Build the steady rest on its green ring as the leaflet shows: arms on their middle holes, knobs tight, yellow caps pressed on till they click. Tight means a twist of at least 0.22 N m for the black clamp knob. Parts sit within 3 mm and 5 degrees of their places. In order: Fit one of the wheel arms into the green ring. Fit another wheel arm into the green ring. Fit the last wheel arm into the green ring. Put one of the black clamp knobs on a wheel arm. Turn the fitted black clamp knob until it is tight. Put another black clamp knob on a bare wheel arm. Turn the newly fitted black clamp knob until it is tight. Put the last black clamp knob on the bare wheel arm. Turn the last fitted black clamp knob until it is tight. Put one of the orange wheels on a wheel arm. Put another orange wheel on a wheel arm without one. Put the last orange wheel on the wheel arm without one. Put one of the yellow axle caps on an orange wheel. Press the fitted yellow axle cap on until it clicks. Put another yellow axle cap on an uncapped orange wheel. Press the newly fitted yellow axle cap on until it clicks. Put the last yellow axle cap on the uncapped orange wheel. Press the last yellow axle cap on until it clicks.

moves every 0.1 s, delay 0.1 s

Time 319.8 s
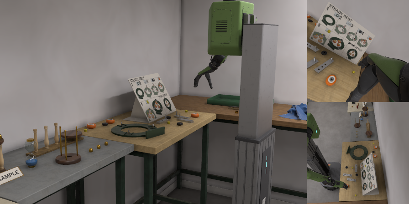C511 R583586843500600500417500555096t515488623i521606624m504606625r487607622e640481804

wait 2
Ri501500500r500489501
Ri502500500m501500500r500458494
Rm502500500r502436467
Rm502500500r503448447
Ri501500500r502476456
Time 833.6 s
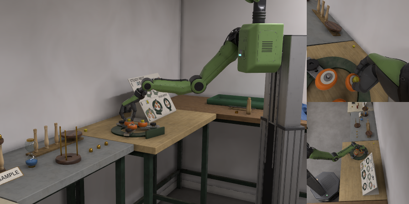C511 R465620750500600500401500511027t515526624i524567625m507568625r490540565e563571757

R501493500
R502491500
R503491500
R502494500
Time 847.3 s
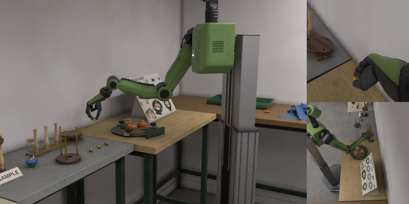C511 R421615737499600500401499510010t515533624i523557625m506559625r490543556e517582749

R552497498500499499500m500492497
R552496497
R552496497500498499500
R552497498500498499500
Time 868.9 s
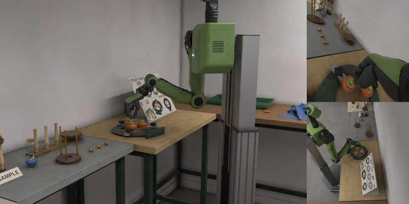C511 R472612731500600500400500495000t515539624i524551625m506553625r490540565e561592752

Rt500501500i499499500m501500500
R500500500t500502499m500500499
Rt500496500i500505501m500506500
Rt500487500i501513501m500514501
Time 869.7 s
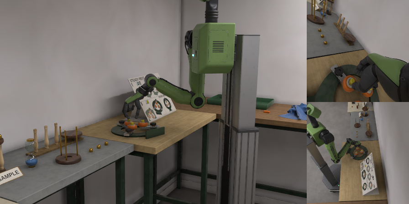C511 R472612731500600500400500495030t515524625i524568626m506570626r490540566e561592752

hold
hold
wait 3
R500505500
R500510500
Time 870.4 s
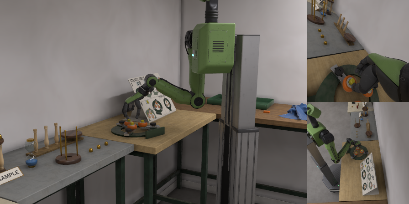C511 R472613731500600500400500495033t515523624i523570625m506571626r490540566e561592752

R500515500
R500516500500499500500
R500513500
R500508500
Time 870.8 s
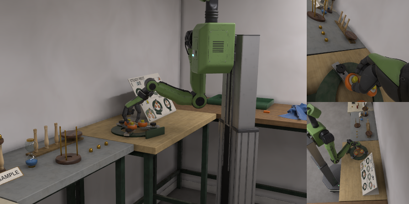C511 R472619731500600500400500494033t515523624i523570625m506571626r490540566e563592753

R500504500
hold
hold
Rt500505500i500496500m500495500
Rt500506500i500495500m500494500
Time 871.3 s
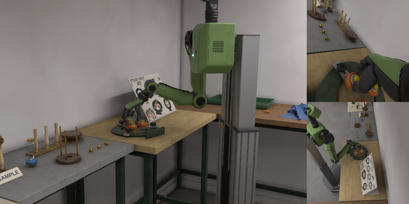C511 R472620731500600500400500494033t515523624i523570625m506571626r490540566e564592753

Ri500495500m500494500
Rt500505500i500495500m500494500
Rt500504500i500495500m500494500
Rt500504500i500495500m500494500
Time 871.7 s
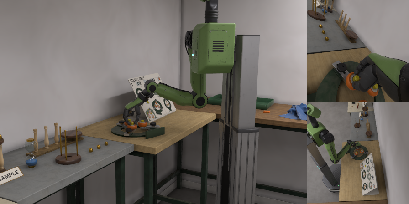C511 R472620731500600500400500494019t515529624i523564626m506563626r490540566e564592753

Rt500504500i500494500m500494500
Rt500505500i500494500m500499499
Rt500500499i500496500
Rt501511497i499495498m499493497r500500499
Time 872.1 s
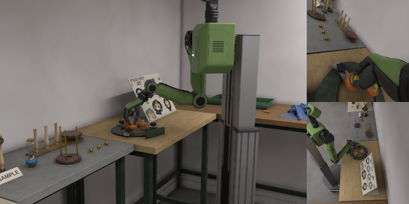C511 R471620731500600500400500494012t515532625i524559626m507560626r490540566e564592753

Rt502519493i498492496m499489495r500500497
Rt502521493i498491496m499488496
Rr500500497
Ri499490497r500500497
R500500499
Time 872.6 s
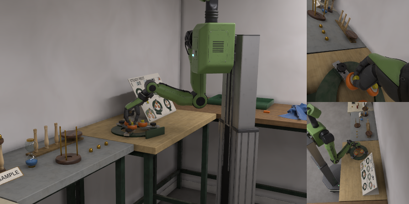C511 R472620731500600500400500494009t515534624i523558625m506557626r490540563e564592753

Rr500500497
hold
Rt502524490i497489495m500489494r500501497
R500499499
R500498500t502526489i497488495m500487494r500501498
Rt503527489i497487495m500487494r500501498
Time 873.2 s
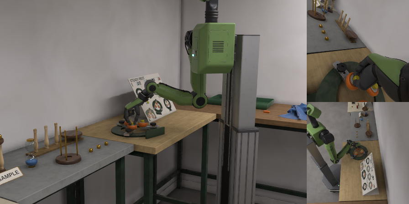C511 R472620731500600500400500494009t515534624i524558625m506557625r490541558e564592752

R500497499m499486493
R500497499r500501499
hold
hold
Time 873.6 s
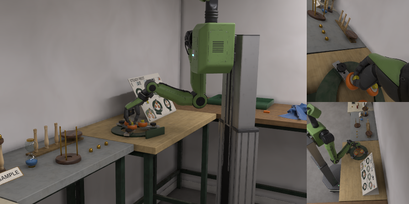C511 R472620731500600500400500494009t515534624i523558625m505557626r490542556e564592752

R500497500
R500496500
hold
R499495499
hold
Rt501527489i498485494r500501500
hold
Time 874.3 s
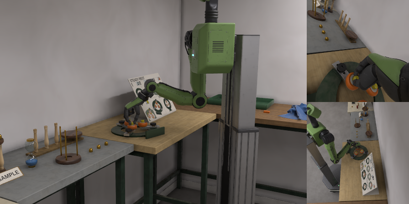C511 R472620731501600500400501494008t516534624i523558625m505557626r490542556e563592752

hold
R500496499t502532485i496485493m500485492
Rt503533484
R500496500t503535483i495483493m501483491
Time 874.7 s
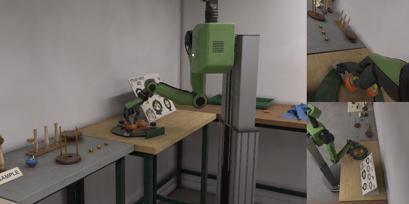C511 R472619731500600500400500494006t515535624i524556625m503555625r490543556e563592752

R500499501t502529486i497487495m502483491
Rt504519491i497489495m503487493
R500502500t504514493i498488495m501492496
Rt499490505i500503501m501503503r500497510
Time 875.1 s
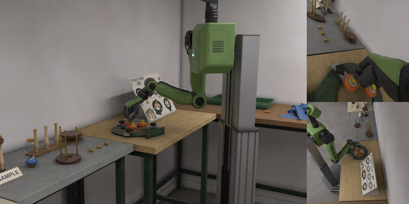C511 R471618731500600500400500494000t516550619i523553624m505547622r490543556e563592753

Rt499492505
Rt500492505m503503503
Rt499495504
R499500499500500500500t499502499i498493498m500498499r500500499
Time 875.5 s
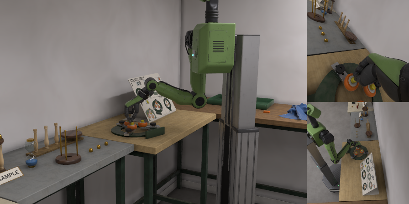C511 R471617731500600500400500494000t517549622i524557626m506548624r490540566e563592753

Rt501515492i497486495m499491495r500500497
Rt503525485i496480492m499486491
Rr500500497
Rt503521487i495484493m500491494r500500497
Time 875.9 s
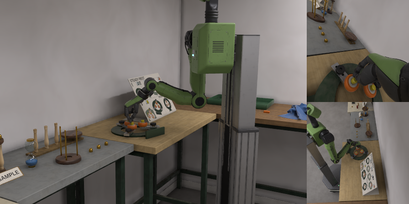C511 R471617731500600500400500494000t516557618i526549624m505541620r490540563e562592753

R501500500t502512493i495493497m500496498
R501498500t501505497i496497498m500501500r500500499
R501494500500501500500t498485505i499509501m500514504r500500502
R501495500t498468509i502518502m500526506r500500505
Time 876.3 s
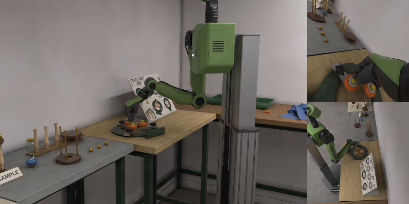C511 R471617731500600500400500494000t516561616i524548623m505540619r490540561e563592753

R500498500t499467509i502521501m500531506r500500505
Ri503520503
Rt498468510i503519504m499525508
Rt497467509i503517504m499515504
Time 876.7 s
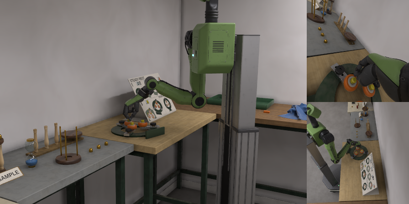C511 R471616731500600500400500495005t515544621i525563624m505565623r490540566e562592753

Rt498486501i500505501m501503501
Rt499493500i499502500
Rt500497500i498500500
Rt501499500
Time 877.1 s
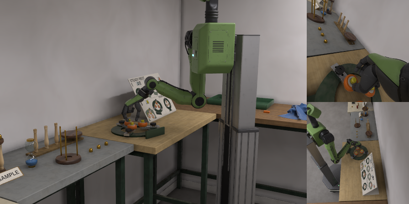C511 R471616731500600500400500495034t513523625i526572625m505572625r490540566e562592753

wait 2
R500503499t501500500i499499500
R500506499m501499500
R501509500500500500500
R501510500
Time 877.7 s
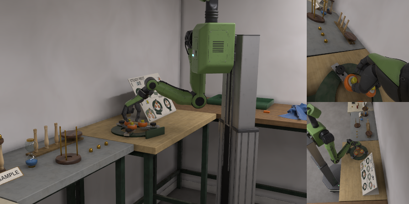C511 R471617731500600500400500495034t514522625i524571625m506572625r490540566e563592753

R500508500
R500505500
hold
R500501500
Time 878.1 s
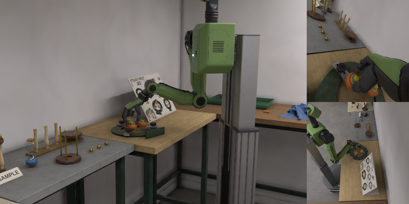C511 R471620731500600500400500495033t514522625i524571625m507571625r490540566e564592753

hold
hold
Rt501505500i500496500m500496500
Rt501506500m500495500
Rt500506500i500495500
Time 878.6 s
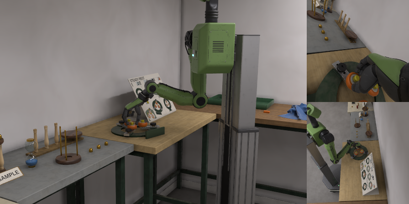C511 R471621731500600500400500495032t515523625i524570625m507570625r490540566e564592753

Rt500505500i500495500m500495500
Rt500500499i500495500m500495500
Ri500501500m500495500
Rt500499500m500495500
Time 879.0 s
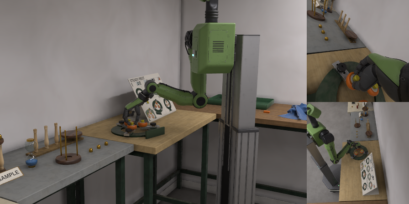C511 R472621731500600500400500495020t515528625i524564625m507564625r490540566e564592753

Rm500495500
Rt500499500m500495500
Rt501506499i499497500m500498499
Rt502519494i498490498m499492496r500500498
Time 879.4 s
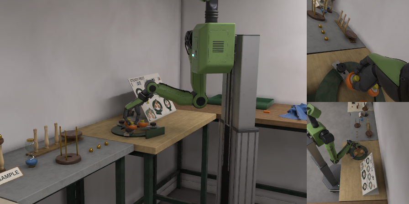C511 R471621731500600500400500495021t515527625i524567625m507559626r490540566e564592753

Rt503531488i498484495m499487492r500500497
Rt502522491i499489496m499489494
R500499499500500500500t501516495i499494498m499490496r500500497
Rt501519493i499493497m499488495r500500497
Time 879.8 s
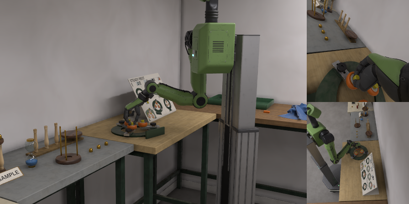C511 R472621731500600500400500495009t516534623i523560624m507558624r490540563e564592753

hold
Rt502522492i499490497m500487494r500500497
Rt503527488i498489496m499484492
R500497499t504530486i497487495m499483491r500501497
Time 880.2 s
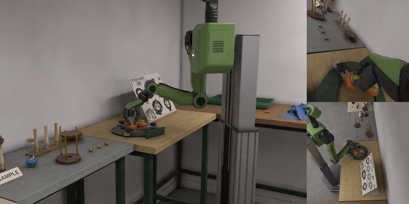C511 R472621731500600500400500495009t515534623i524559624m506557625r490540560e564592753

R500495499
R500492499r500501498
R500490498i498487495r500501499
R500488497
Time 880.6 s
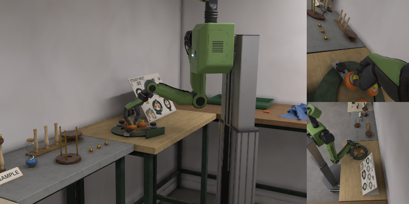C511 R472621731501600500400501495009t516534623i523560624m509558625r490541557e564592753

R500486497
Rm496482490r500501499
Rt502527488i498487495m496486493
Rt501521492i499491497m496489495
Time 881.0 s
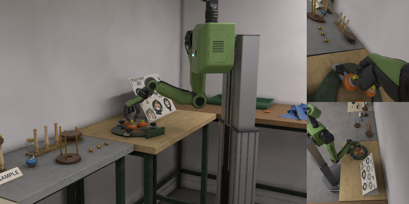C511 R472617731500600500400500495009t517535623i523560625m509557625r490542556e563592753

hold
Ri498490496m499491496
Rt501518493i497487496m500493497
hold
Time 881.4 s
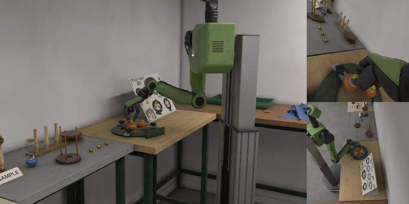C511 R471617731500600500400500495006t517537623i525563625m506554624r490543556e563592753

R501500500t500519493i497483494m500494498
hold
Ri497482494
hold
